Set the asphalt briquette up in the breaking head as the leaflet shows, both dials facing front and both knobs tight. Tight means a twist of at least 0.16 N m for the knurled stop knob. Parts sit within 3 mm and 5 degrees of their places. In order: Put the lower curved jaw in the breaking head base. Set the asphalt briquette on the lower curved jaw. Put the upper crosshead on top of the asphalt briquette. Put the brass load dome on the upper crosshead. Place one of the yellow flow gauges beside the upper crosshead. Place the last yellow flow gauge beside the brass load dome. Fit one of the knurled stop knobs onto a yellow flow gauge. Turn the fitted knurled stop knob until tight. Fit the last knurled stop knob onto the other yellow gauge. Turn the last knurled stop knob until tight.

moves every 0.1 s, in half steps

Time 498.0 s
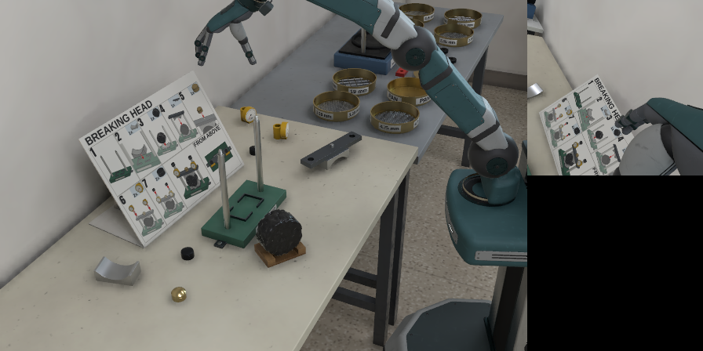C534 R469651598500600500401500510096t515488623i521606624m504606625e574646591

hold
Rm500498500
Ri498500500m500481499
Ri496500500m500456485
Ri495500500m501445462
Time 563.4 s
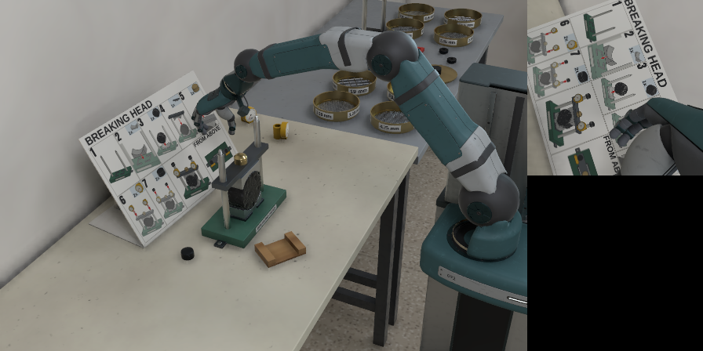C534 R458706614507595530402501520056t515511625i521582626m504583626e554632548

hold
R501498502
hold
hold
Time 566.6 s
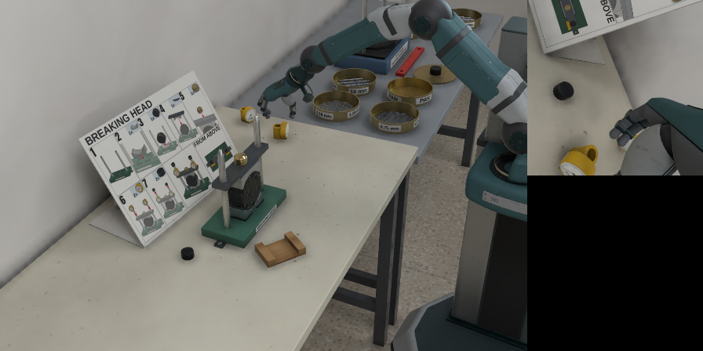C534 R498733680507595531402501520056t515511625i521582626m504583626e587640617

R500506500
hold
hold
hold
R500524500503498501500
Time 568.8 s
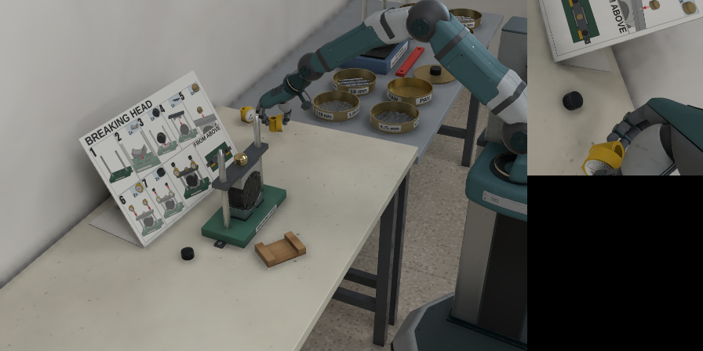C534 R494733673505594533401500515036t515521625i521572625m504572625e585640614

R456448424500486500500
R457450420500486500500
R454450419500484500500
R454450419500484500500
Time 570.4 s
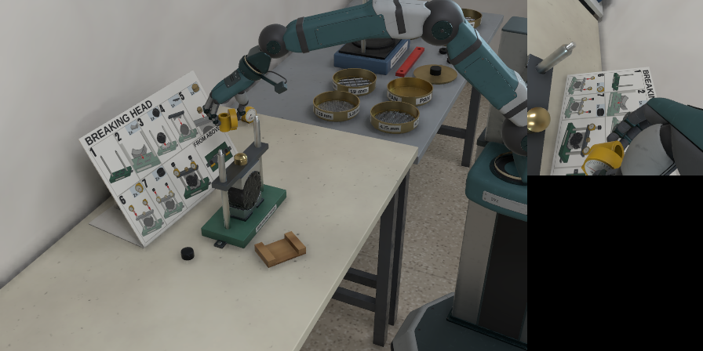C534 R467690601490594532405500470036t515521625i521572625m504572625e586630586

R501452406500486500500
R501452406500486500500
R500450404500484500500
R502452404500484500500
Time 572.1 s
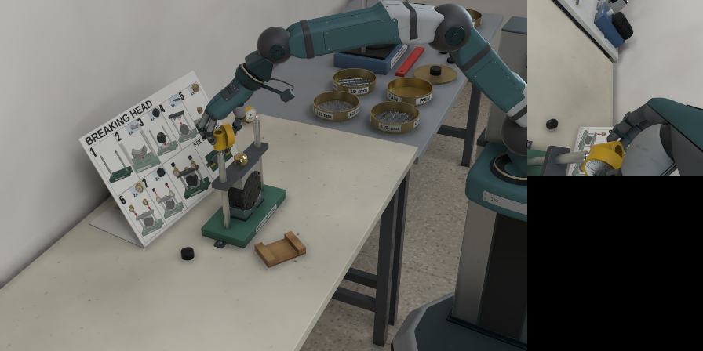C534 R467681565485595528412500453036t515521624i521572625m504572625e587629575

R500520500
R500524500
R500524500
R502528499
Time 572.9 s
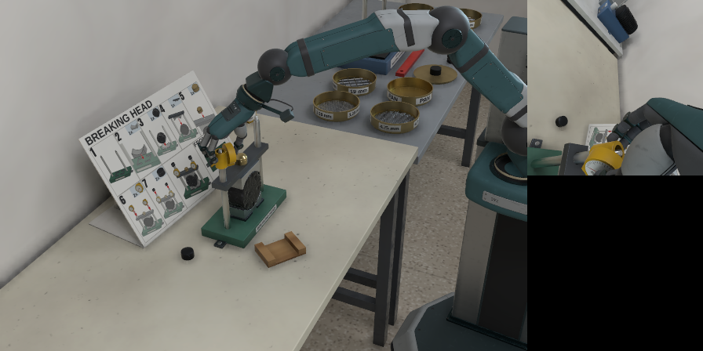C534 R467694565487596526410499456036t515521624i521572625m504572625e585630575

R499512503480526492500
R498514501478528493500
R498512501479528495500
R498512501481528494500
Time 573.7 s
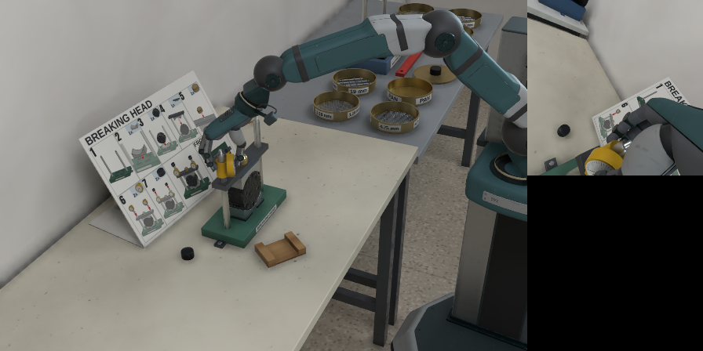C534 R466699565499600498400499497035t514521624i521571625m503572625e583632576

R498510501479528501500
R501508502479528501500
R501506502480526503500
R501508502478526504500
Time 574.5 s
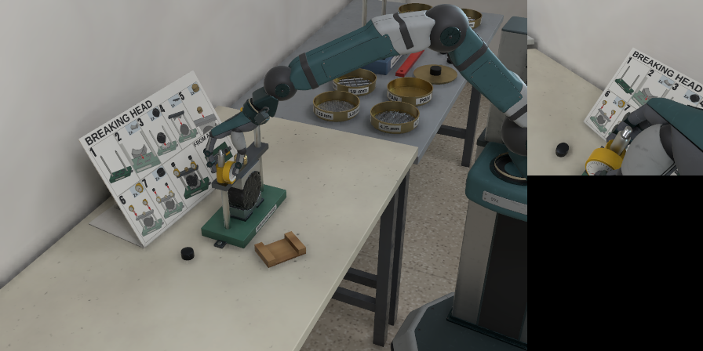C534 R466703564486594468407499537035t514521624i521571625m503572625e586629577

R503502501487514505500
hold
R500500500
hold
Rt501512498i499493498m501495499
Rt500504500i500498500m500498500
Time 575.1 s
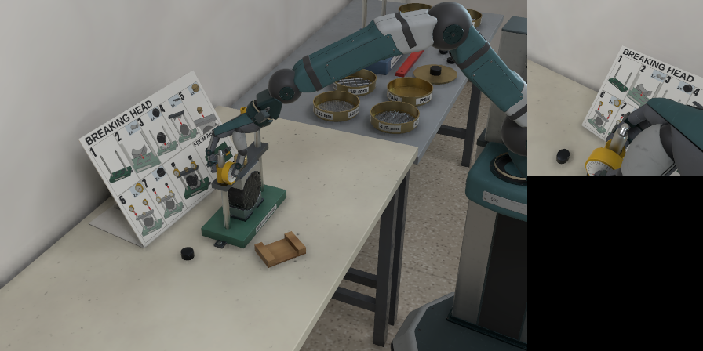C534 R466703564482591464410499543035t514521624i521571625m503572625e587629578

Rt500499500i500501500m500501500
Rt500497500i500503500m500503500
Rt500496500i500505500m500505500
R500500500t500491500i500511500m500510500
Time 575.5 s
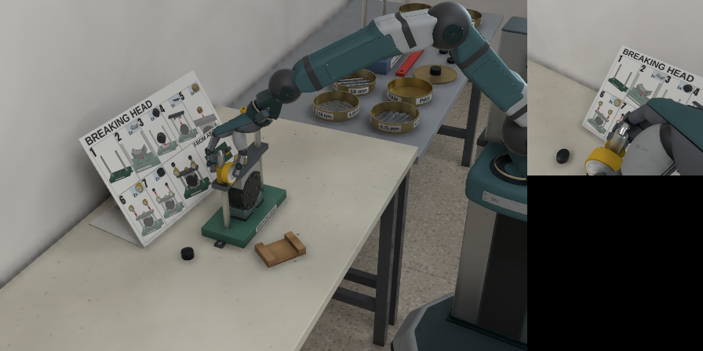C534 R466703564482591464410499543042t514518624i521574626m503575625e587629578

Rt500493500i500509500m500507500
Ri500505500
Rt501499500m501500500
hold
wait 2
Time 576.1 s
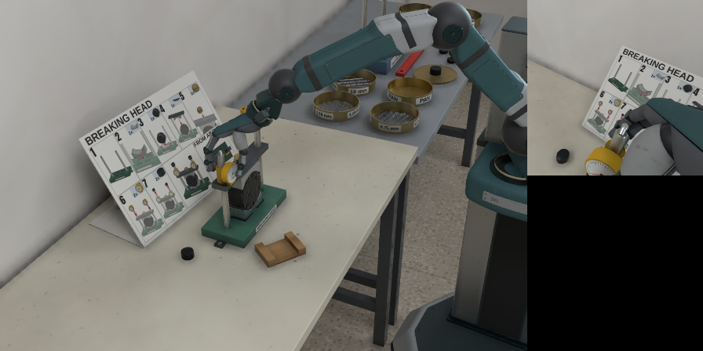C534 R466703564482591464410499543056t515511625i522582626m504582625e587629578

R500496500
R500472500
R500446500
R502428499
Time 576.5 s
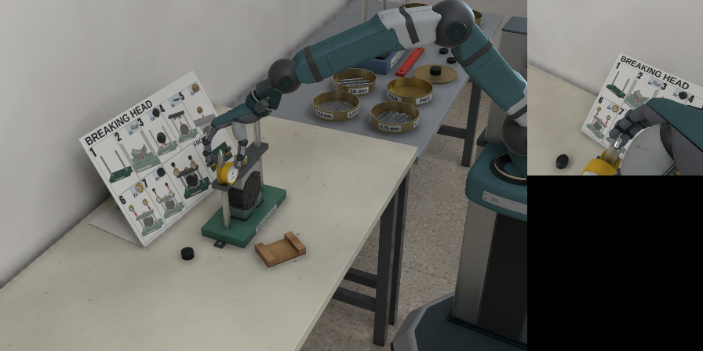C534 R466695564482591464410499543056t515512625i522582626m504582625e588628578

R500420500t500499500m500501500
R500424500
R500440500
R500468500
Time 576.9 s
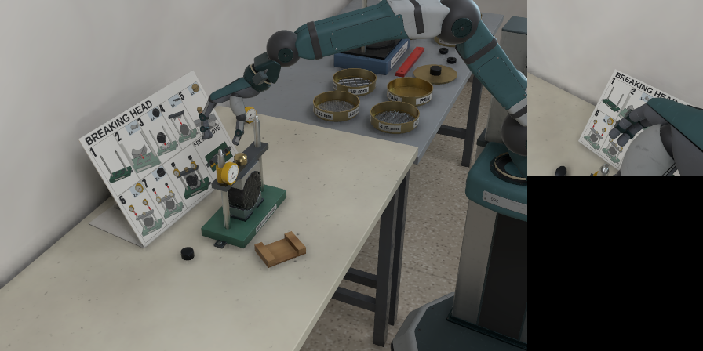C534 R466680564482591464410499543057t515511625i522582626m504583625e591626578

hold
hold
hold
B501500497
B503500489
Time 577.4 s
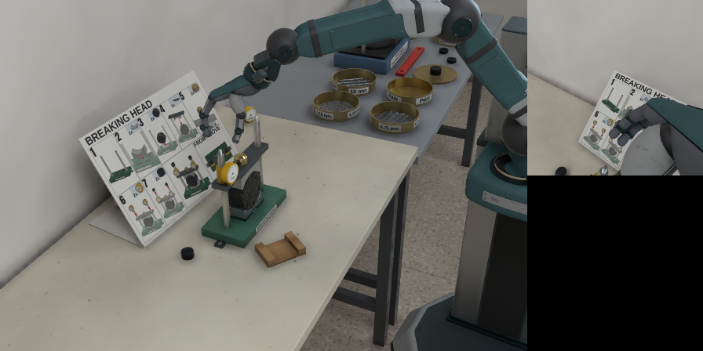C534 R466680565482591464410499543057t515511625i522582626m504583625e591626578

B506500476
B510500464
R499500503 B513499453
B516499444
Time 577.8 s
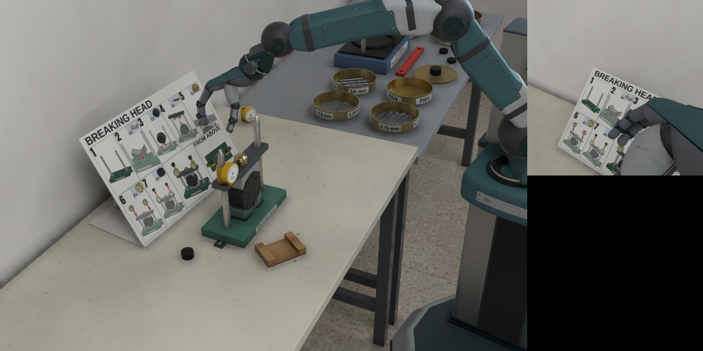C534 R462680580478591466415499552057t515511625i522582626m504583625e587626581

B518499437
R500500500500500500500 B520499431
B521499426
B521499425
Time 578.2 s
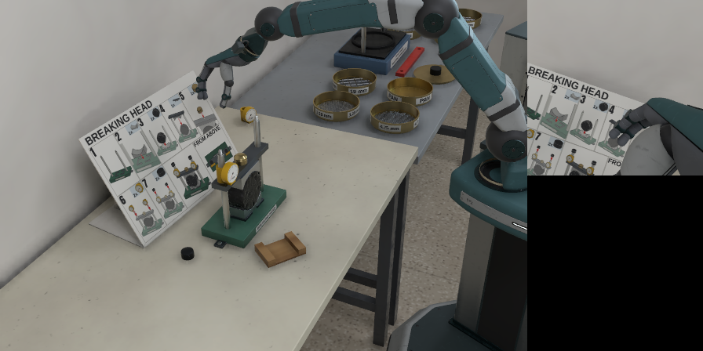C534 R458680612472591471428499569057t515511625i522582626m504583625e581626587

B521498424
B521498427
B520499432
B518499439
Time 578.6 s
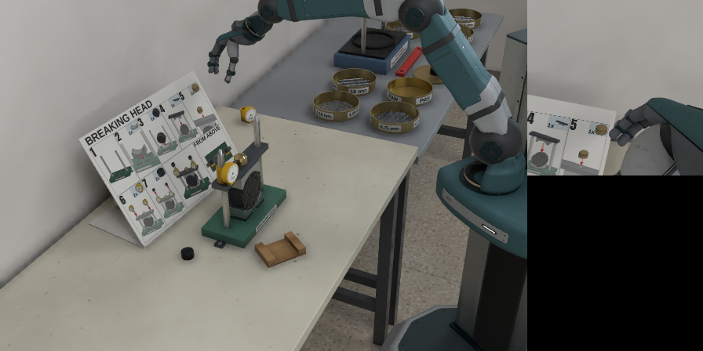C534 R461680647466591478445499583057t515511625i522582626m504583625e576626595

B515499444
B512499454
B510499465
R499498498 B507499477
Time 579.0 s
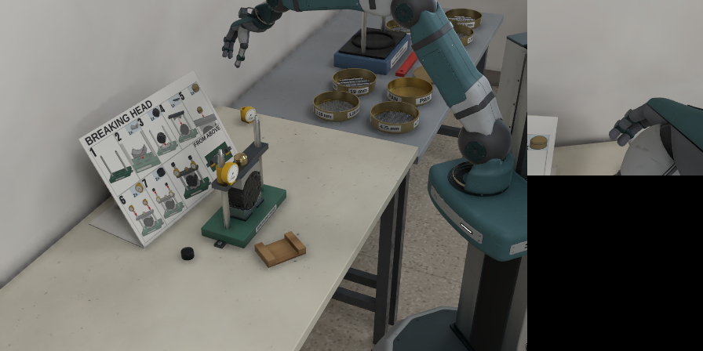C534 R468680669463591483457499590057t515511625i522582626m504583625e573626600

R499500498 B503500489
R501500497
hold
hold
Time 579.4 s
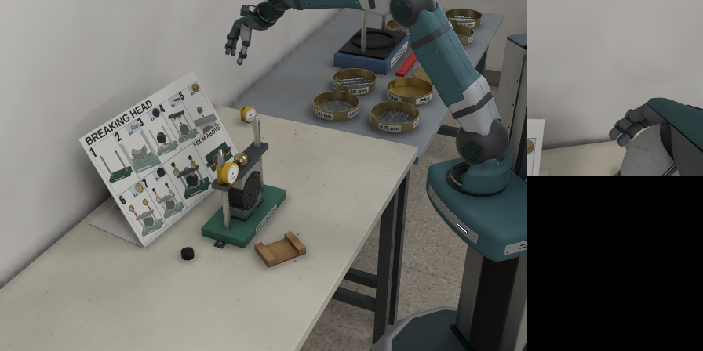C534 R469680671463591484459499591057t515511625i522582626m504583625e573626601

hold
hold
R501522515502498495500
R499548534505494490500
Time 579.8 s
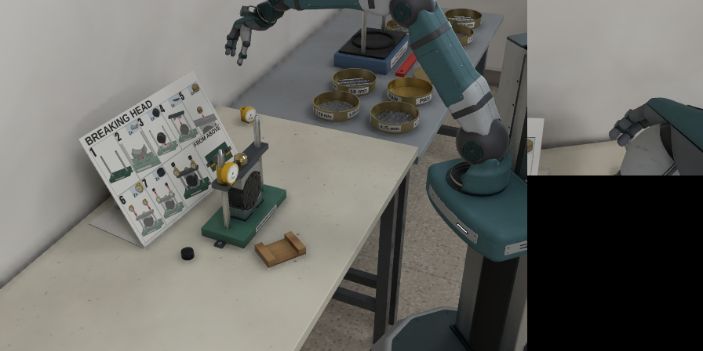C534 R469682672464592484458499591057t515511625i522582626m504583625e572626602

R498570549505490485500
R501580557509488484500
R502586561511486483500
R501588561511484483500
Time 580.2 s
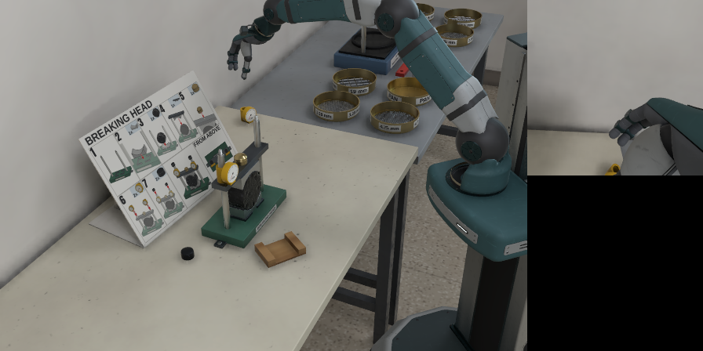C534 R470699684477596487450500587057t515511625i522582626m504583625e565636611

R501588561511484483500
R503588563511482483500
R503588563511480483500
R502586561512480485500
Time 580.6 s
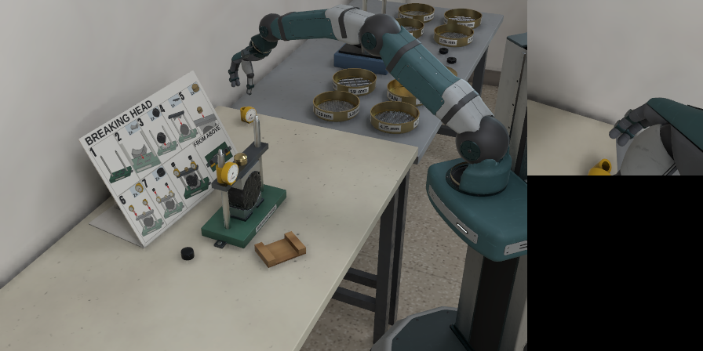C534 R470718698492599493438501579057t515511625i522582626m504583625e559652621

R502578554513482489500
R503566544512484492500
R502540529506490494500
R501518515503496497500
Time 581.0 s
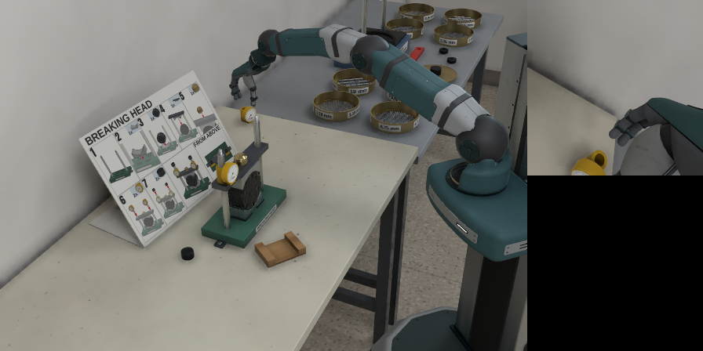C534 R471732708500600499430501571057t515511625i522582626m504583625e555667628

hold
hold
hold
hold
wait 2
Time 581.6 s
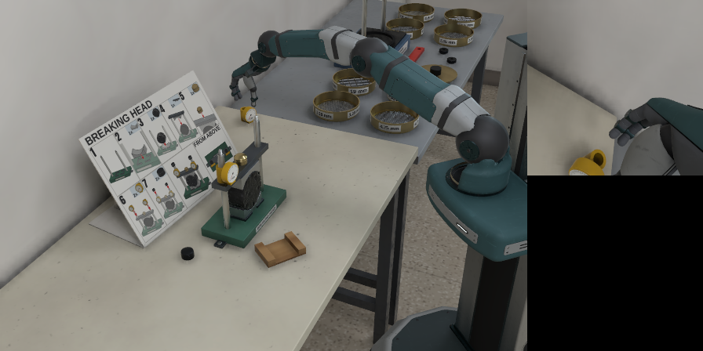C534 R471733709500600500430500571057t515511625i522582626m504583625e555667628

hold
hold
R497524499
R497548499t500505500i500495500m500495500
R498552501
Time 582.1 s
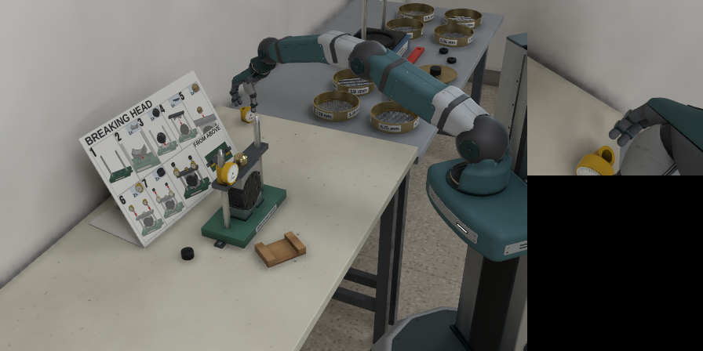C534 R471740708500600500430500571052t515513625i522580626m504580625e555669629

R500540500i500495500m500495500
R500520500t500504500i500494500m500495500
Rt500504500i500494500m500495500
Rt500504500i500494500m500495500
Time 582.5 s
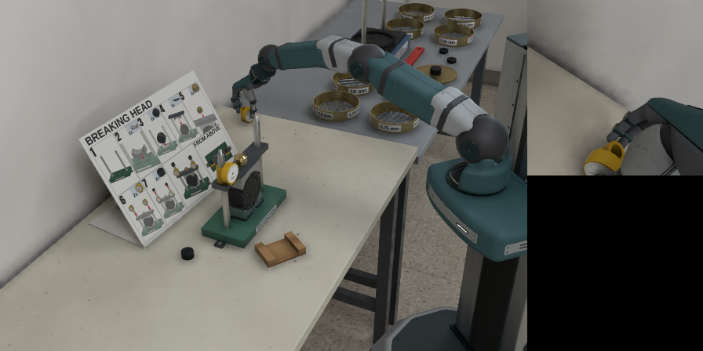C534 R471744709500600500430500571041t515518625i521573626m504574625e554672629

Rt500504500i500494500m500495500
Rt500501500i500499500m500495500
Ri500498500m500499500
Rt500508498i499494498m500499499
Rt501514498i499491498m500497499
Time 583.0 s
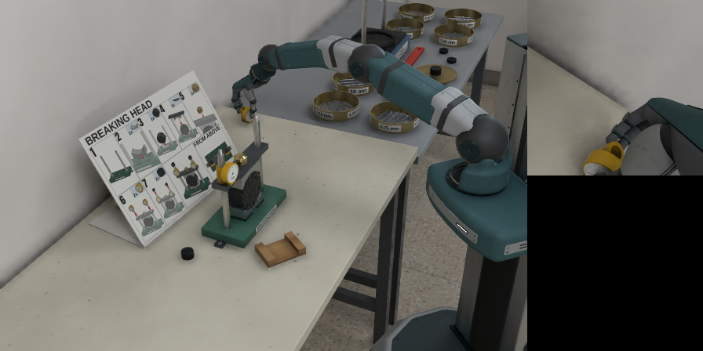C534 R471743709500600500430500571038t515518625i521570626m504572626e554672629

R500496500m500497499
R501478497t501513498i500492498m500496499
R506454494i500491498
R518440479t500513498i499490498m500495499
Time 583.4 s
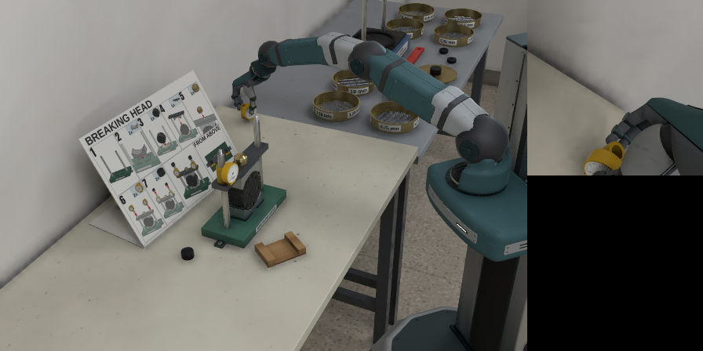C534 R471739708500600500430500571036t515520625i522569625m504572625e555668628

R532432463t500514497m500495498
R541430449500498500500t501516496i499490497m500494498
R546430443
R549428440
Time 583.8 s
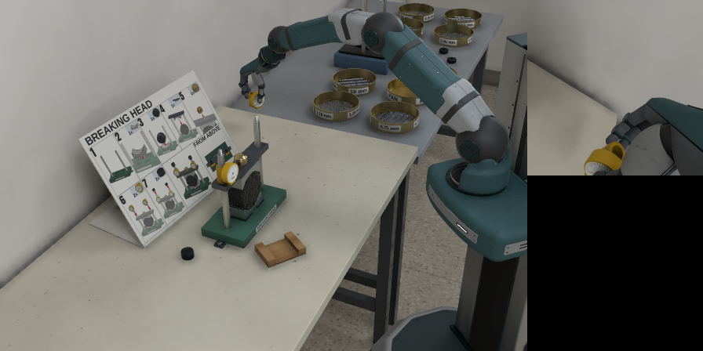C534 R479724698500600501429499570035t515520624i521569625m503571625e563646620

R549428440t501516497
R549430440499498498500
R550430442
R550428442
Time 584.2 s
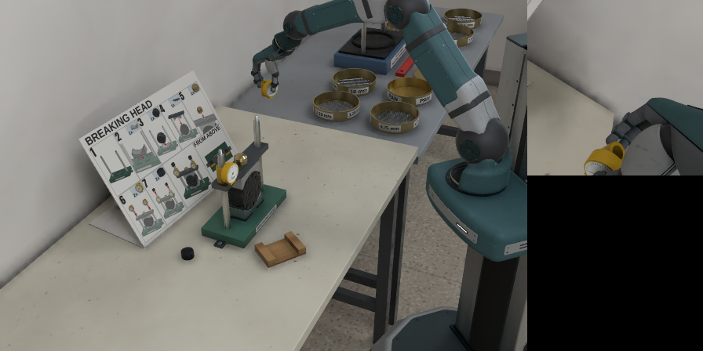C534 R490709685500600501428499570035t515520624i521569625m503571625e574629608

R550430442
R547430441499498498500
R546432443
R539444454
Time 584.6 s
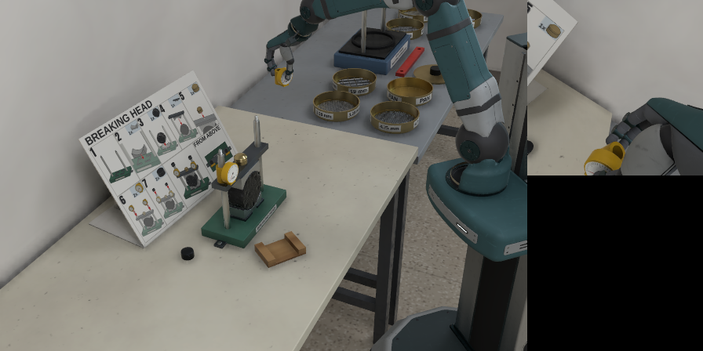C534 R501694672499600501427499569035t515520624i521569625m503571625e586618596

R527460467
R511480483
R502494495499500498500
R499498498
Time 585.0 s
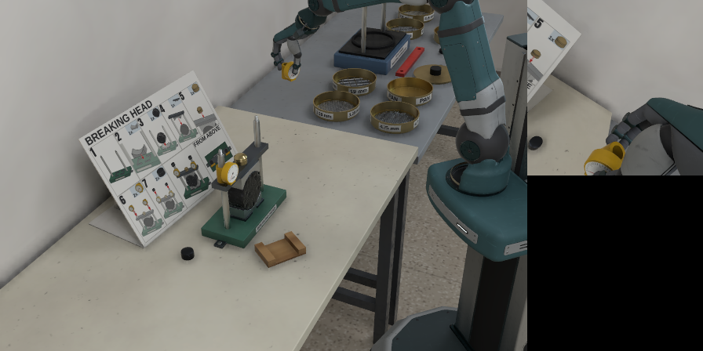C534 R504689668500600501427499569035t515520624i521569625m503571625e590615591

hold
R500498500 B500500501
B502500509
R500500500500500500500 B504500524
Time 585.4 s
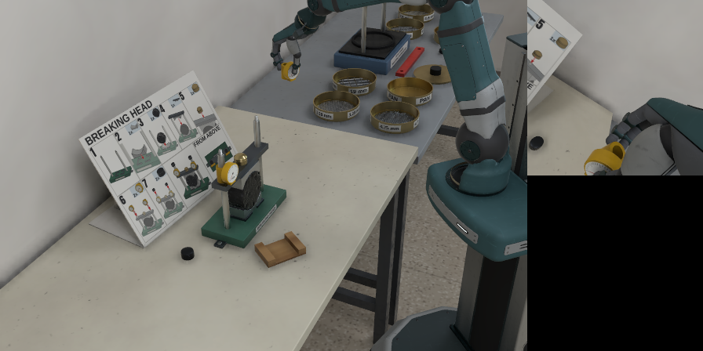C534 R503689667500600500427500568035t515520624i521569625m503571625e590615591

B507500540
R499498498 B510500553
R499498498 B511501562
B512501567
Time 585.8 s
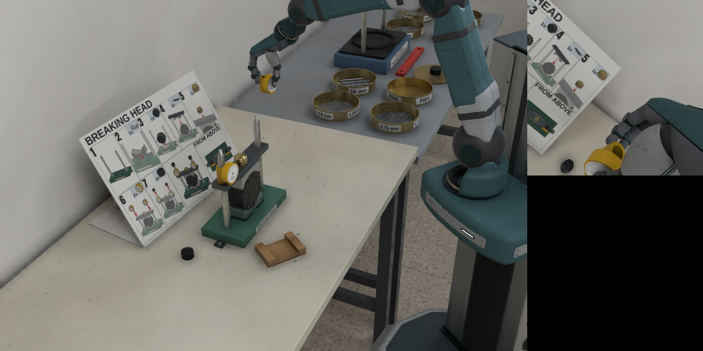C534 R487689645500600500417500556035t515520624i521569625m503571625e584615584

B512501566
B511501561
Rt500516497i499490498m501494498 B509501551
B507500538
